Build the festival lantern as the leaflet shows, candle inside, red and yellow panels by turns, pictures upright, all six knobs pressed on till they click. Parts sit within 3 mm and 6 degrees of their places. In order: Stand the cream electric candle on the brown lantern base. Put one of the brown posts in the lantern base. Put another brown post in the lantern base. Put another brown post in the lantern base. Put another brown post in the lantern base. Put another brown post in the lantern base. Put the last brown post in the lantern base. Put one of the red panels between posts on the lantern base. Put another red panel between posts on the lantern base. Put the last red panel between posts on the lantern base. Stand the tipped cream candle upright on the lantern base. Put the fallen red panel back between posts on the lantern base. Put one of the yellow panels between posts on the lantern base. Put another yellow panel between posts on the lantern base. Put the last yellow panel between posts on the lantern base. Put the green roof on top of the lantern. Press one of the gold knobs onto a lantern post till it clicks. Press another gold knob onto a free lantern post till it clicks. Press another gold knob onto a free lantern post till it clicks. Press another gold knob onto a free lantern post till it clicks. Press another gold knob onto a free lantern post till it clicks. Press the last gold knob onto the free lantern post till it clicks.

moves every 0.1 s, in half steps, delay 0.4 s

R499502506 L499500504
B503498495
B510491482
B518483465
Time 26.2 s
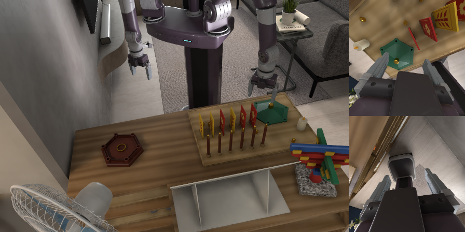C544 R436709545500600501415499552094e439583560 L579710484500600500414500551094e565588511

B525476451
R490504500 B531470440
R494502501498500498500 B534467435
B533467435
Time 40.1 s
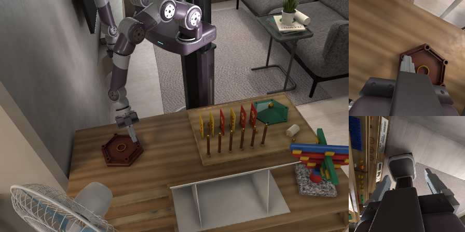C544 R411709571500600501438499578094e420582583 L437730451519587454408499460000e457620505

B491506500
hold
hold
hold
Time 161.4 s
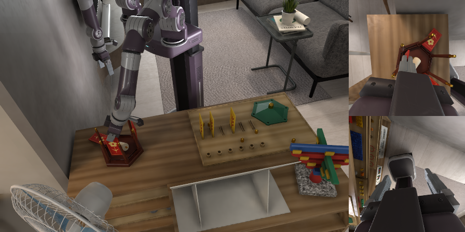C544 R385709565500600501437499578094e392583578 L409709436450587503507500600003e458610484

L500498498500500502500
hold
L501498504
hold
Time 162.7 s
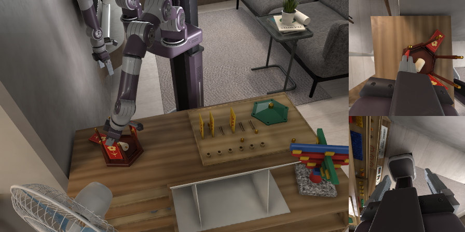C544 R385709565500600501437499578094e392583578 L409710431449586503507500600003e459614481

L501510506
L501506506
hold
hold
hold
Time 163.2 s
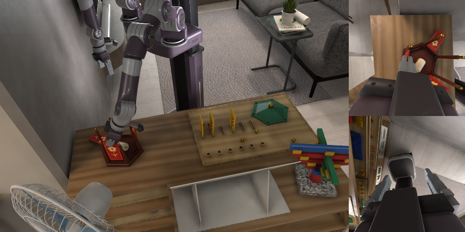C544 R385709565500600501437499578094e392583578 L409712431449586503507500600003e458615481

L501504506
L501510506
L501508504
L501504504498500500514
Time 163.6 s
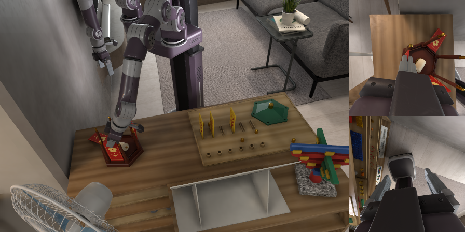C544 R385709565500600501437499578094e392583578 L409713431449586503507500600003e458616481

L501500504498500500507
hold
hold
hold
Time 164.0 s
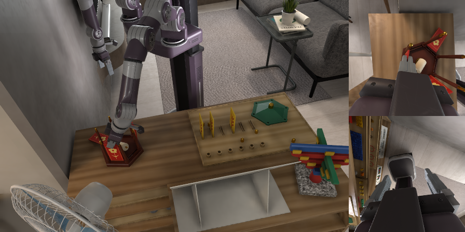C544 R385709565500600501437499578094e392583578 L409715431449586504507500600003e458617481

hold
hold
hold
hold
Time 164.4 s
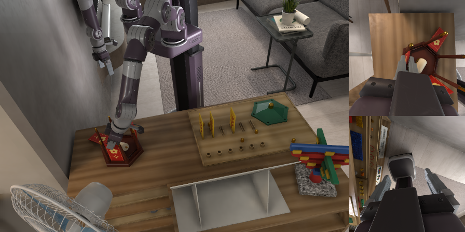C544 R385709565500600501437499578094e392583578 L409715431449586503507500600010e458617481

L501498506500500502526
hold
L501498506500500500500
hold
hold
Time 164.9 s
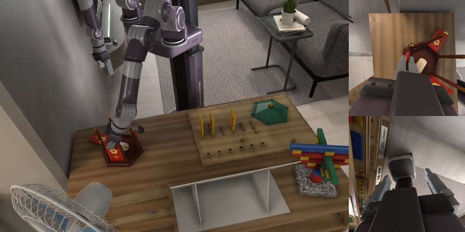C544 R385709565500600501437499578094e392583578 L409715431449586503507501600015e458617481

hold
L501476504
L501452504
L501434508498504498500
L502432514499508494500
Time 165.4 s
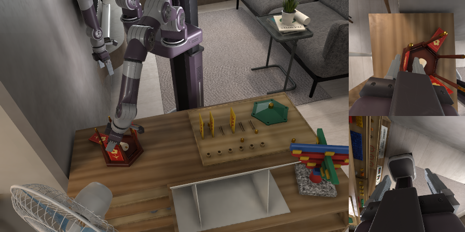C544 R385709565500600501437499578094e392583578 L409715431449586503507500600036e458617481

L503452521500516488500
L506478527499522482500
L510496528495526479500
L509502530496528477518
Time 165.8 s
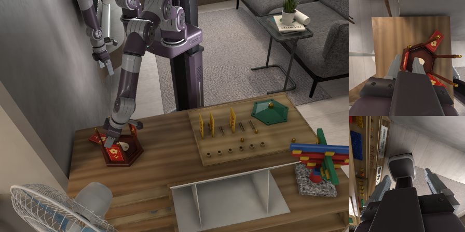C544 R385709565500600501437499578094e392583578 L409704432450587503509501600036e459607483

L509506532494528477500
L509508530491528478500
L509510530491528478500
L507512530491528478500
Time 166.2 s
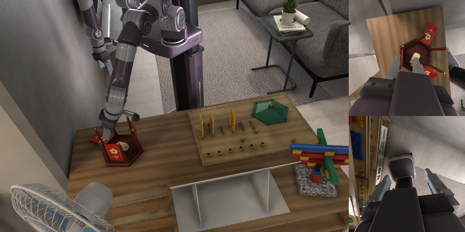C544 R385710565500600501437499578094e392583578 L410700436461592508522501597036e456604485

L508516528489528478500
L508520528489528480500
L508532528487528482500
L506546523486524484500
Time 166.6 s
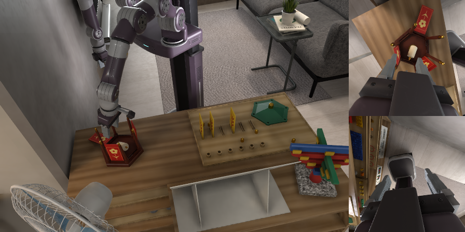C544 R385709565500600501437499578094e392583578 L412702442481598509545501589054e450602489

L505566517491514490500
L503576509497506495500
L503568507
L501550504
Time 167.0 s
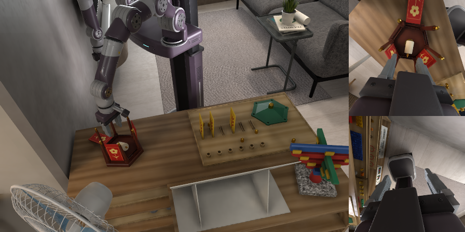C544 R385709565500600501437499578094e392583578 L414708447496600502562500578054e445604492

L501528504
L501512506
L501502504
hold
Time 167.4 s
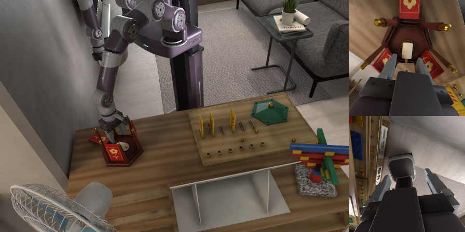C544 R385709565500600501437499578094e393583578 L414723448501600501566499575054e442615490

hold
hold
hold
L501510506
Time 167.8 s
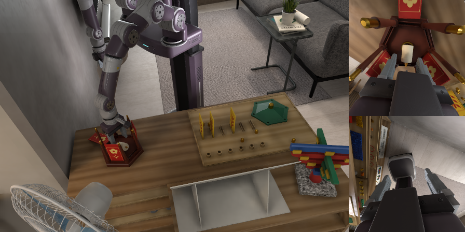C544 R385709565500600501437499578094e392583578 L414726448500600500566500575054e442616490

L503522507
L503528507
L503530505
L501532504
L501532504
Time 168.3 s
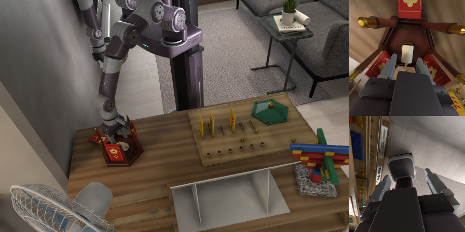C544 R385709565500600501437499578094e392583578 L414728448500600500566500575054e442618489

L501528506
L501520504
L501510504
hold
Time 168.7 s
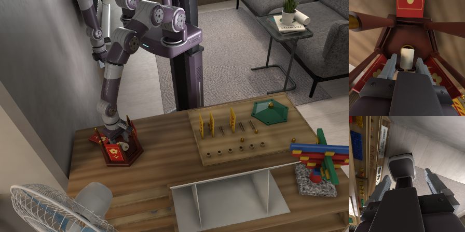C544 R385709565500600501437499578094e392583578 L414735448500600500566499575054e442622488

hold
L501498504500500502460
L501500504500500502460
L501500504498500500463
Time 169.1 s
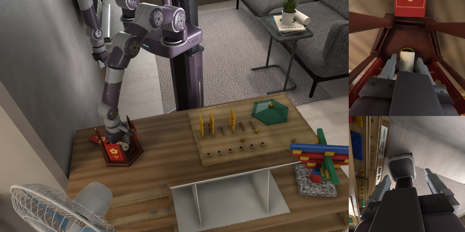C544 R385709565500600501437499578094e392583578 L414738448500600500566500575054e441627488

hold
hold
hold
L501496504
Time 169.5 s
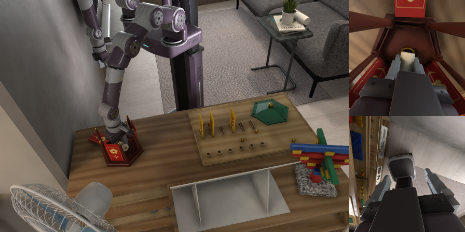C544 R385709565500600501437499578094e392583578 L414738448499600500566501575035e441626488

L501490504
L501476504
L501460504
L502432502
L501408504
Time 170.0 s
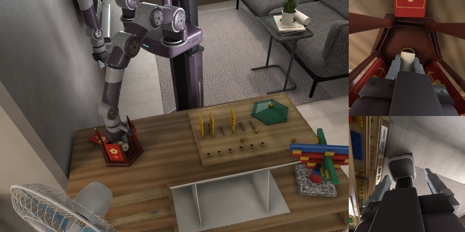C544 R385710565500600501437499578094e392583578 L414738448500600500566501575035e441626488

L504394503
L506392501501500496500
L517394495495504491500
L533404487490506488500
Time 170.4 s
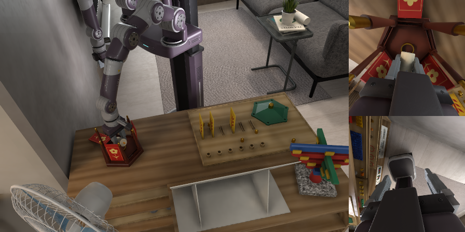C544 R385710565500600501437499578094e392583578 L414724448499600499566501575035e443614490

L552424478485510481500
L567450473480514476500
L572476467476514476500
L572492467474514475500
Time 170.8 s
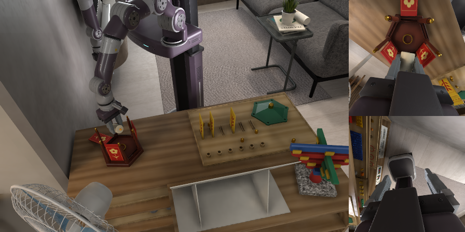C544 R385710565500600501437499578094e392583578 L417704447502600496568501574035e446601494

L570502469474514475500
L570506469473514477500
L572506469471516477500
L570506469471516479500
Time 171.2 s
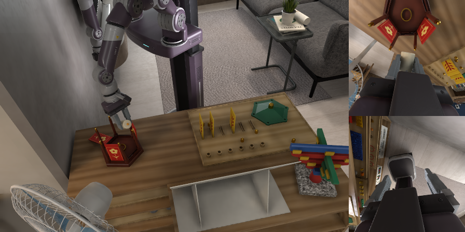C544 R385709565500600501437499578094e392583578 L431695440517597480574501567034e450592498

L568508469471514481500
L568512469469514481500
L568518471469516481500
L568524471468516483500
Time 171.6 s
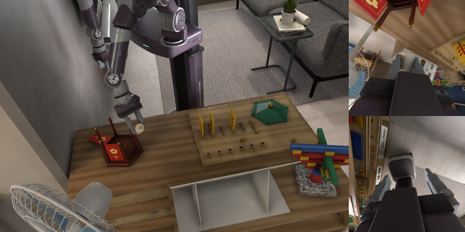C544 R385709565500600501437499578094e392583578 L446696432528587460582500558034e454593499

L566532470468516485500
L565542472468516485500
L561560474470516487500
L554574478471516489500
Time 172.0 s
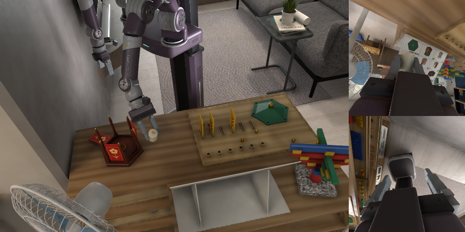C544 R385709565500600501437499578094e392583578 L461700424534572439587500549034e459600500

L543586487477512492500
Re500506488 L532594493483510495500e523632482
L521596497488508498500
L512590504494504499500
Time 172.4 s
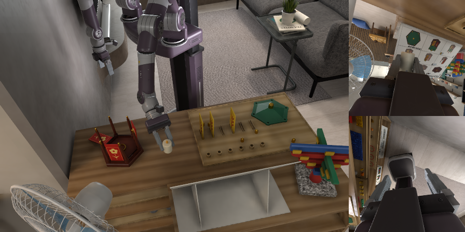C544 R385709565500600501437499578094e392583578 L475713416532551420593500537034e468622498

L507572507
L503550507
L501526506
Re500506488 Le506536513
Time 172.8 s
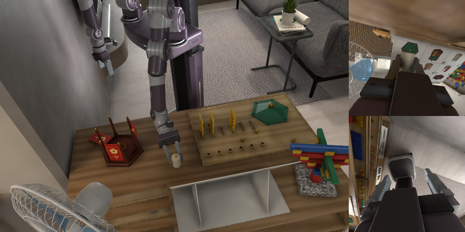C544 R385709565500600501437499578094e392583578 L480733414530542414594500533034e471645496

hold
hold
hold
hold
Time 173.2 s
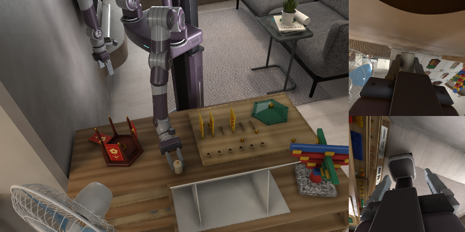C544 R385709565500600501437499578094e392583578 L480740414530542414594500533034e471653497

hold
hold
L500496502
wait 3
L501504504
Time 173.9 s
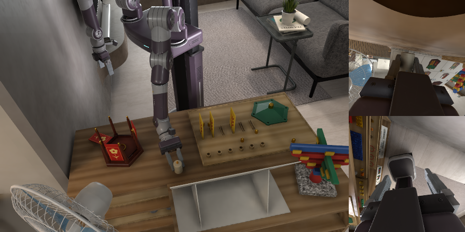C544 R385709565500600501437499578094e392583578 L480740414529542414594500533034e472653498

L501510504
L501510504
L501506504
L501506506
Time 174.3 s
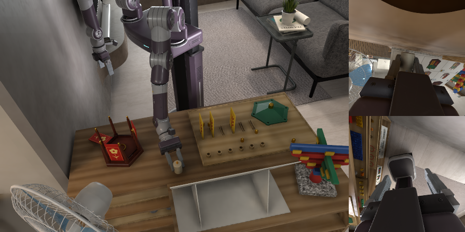C544 R385709565500600501437499578094e392583578 L480740414529542414595500533034e471653498

L501504504
L501506504
L501508504
hold
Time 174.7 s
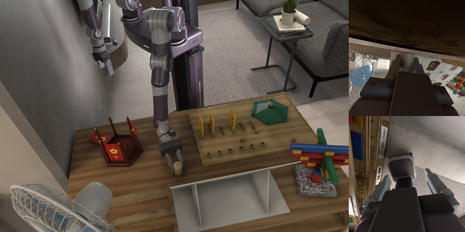C544 R385709565500600501437499578094e392583578 L480742414530542414594501533034e471656498

hold
L501510504504500501522
hold
hold
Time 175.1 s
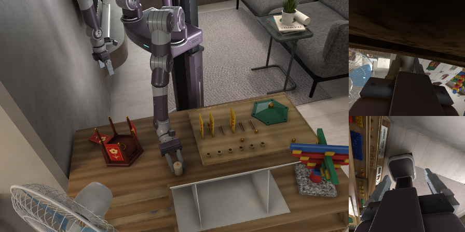C544 R385709566500600501437499578094e392583578 L480742414530541414594501533034e471657498

L501496506
hold
hold
hold
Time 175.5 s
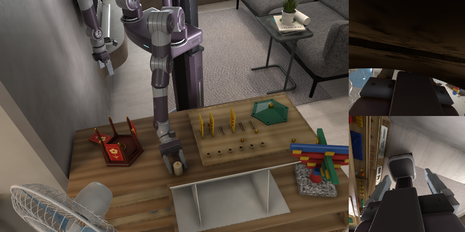C544 R385710565500600501437499578094e392583578 L480744413530542414594500533056e471658498

hold
L502474502
L501446504
L504430503510494504500
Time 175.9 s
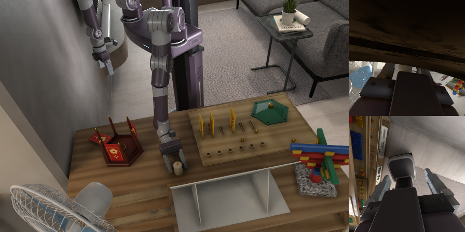C544 R385709565500600501437499578094e392583578 L480744414530542414594500533056e471657498

L506430503519486507500
L506444503527482510500
L506464503530480513500
L504480503530480515500
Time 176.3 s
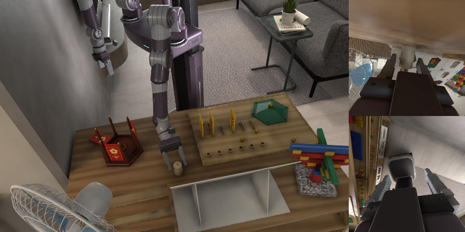C544 R385710565500600501437499578094e392583578 L480735414530545416594500534056e471647498

L503488505530478515500
L503490507530478517500
L503494507529480519500
L503496507527480519500
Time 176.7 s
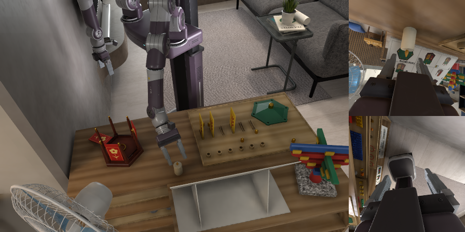C544 R385710565500600501437499578094e392583578 L481727414535564432588501547056e470631494

L503498509527480519500
L501496508527480521500
L501496508525478522500
L499498508522480524500
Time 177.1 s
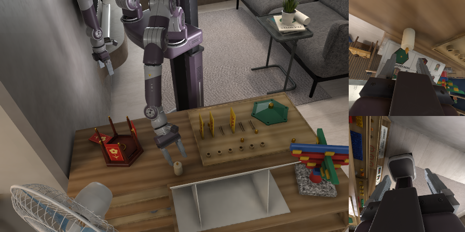C544 R385709565500600501437499578094e392583578 L482726414535579450581500558056e470623487

L499498508522480524500
L499496508522480524500
L499496508522480526500
L497496506520480528500
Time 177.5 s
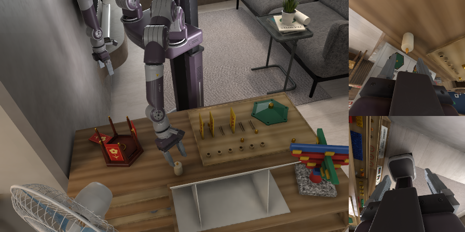C544 R385709565500600501437499578094e392583578 L481726415528592472571500570056e472617477

L495496505518482525500
L497504508513486518500
L497512508508492511500
L501512508
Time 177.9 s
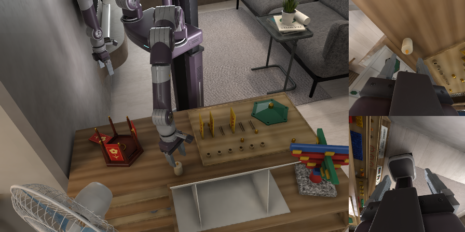C544 R385709565500600501437499578094e392583578 L480725415510599493559500581056e479618472

L501508506500498502500
L501504506
hold
hold
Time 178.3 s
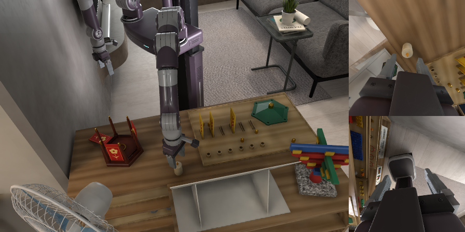C544 R385709565500600501437499578094e392583578 L480726415501600500553500585056e482621471

L496510510
L494524511500502500500
L494540509
L499548508
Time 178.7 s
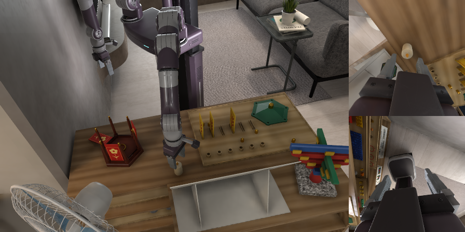C544 R385709565500600501437499578094e392583578 L480727415500600500553500585056e482622470

L501548508
L501542508
L501524508
hold
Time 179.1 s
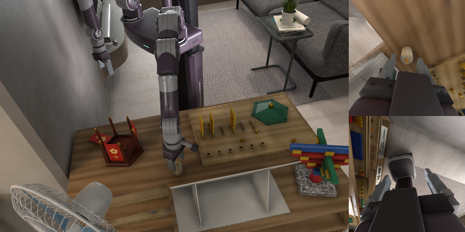C544 R385709565500600501437499578094e392583578 L479736416500600501553499585056e481629470

hold
L501496506498500500460
L501498506498500500460
L501498506500500500460
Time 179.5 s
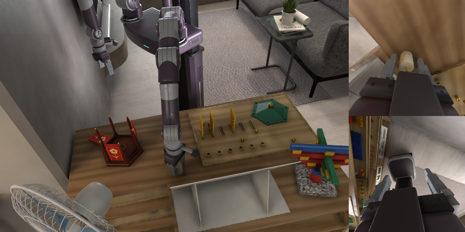C544 R385709565500600501437499578094e392583578 L479742416500600500553500585056e481635470

L501498506500500500490
L501498506500500500490
L501498506500500500490
hold
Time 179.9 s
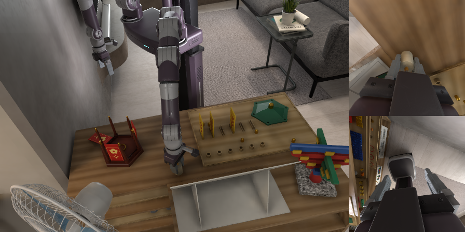C544 R385709565500600501437499578094e392583578 L479741416500600500553500585035e481635470

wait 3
L499478508
L499454508
L495426507
L490406509500498500500
L484396514500496500500
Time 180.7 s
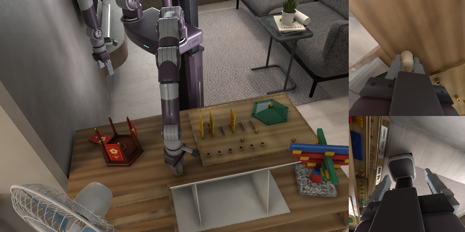C544 R385710565500600501437499578094e392583578 L479740416500600500553500585035e481633470

L475398518502494500500
L462404524502492500500
L451412528502492500500
L438424534502490500500
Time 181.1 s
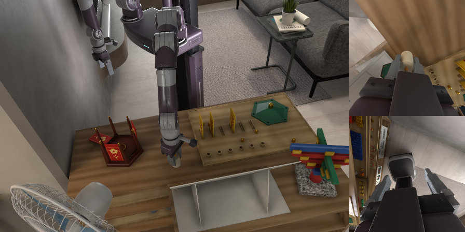C544 R385710565500600501437499578094e392583578 L477724416500600499553501585035e481621471

L428436541500486500500
L418448545500484500500
L413460547502484502500
L409474550502484502500
